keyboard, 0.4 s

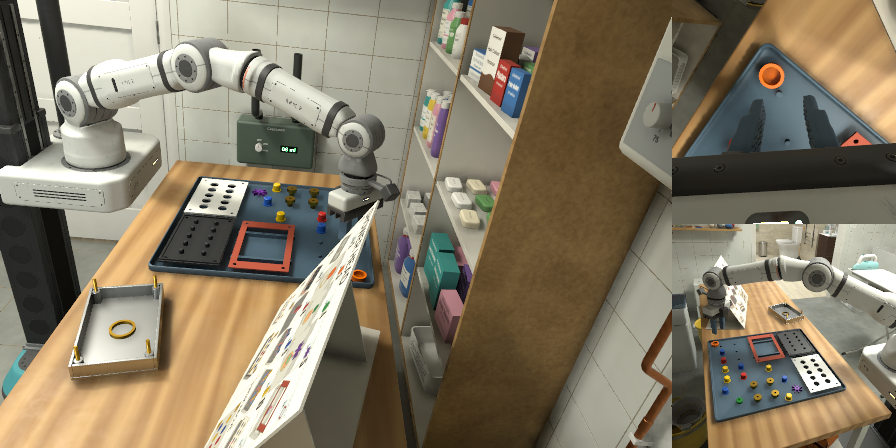R 87 525 836, 5 100 -6, -72 -1 -69, 36. Base. Camera 614, 5 50 86, 99 -10 0

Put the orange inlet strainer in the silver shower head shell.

> d13 f8 w1 e1
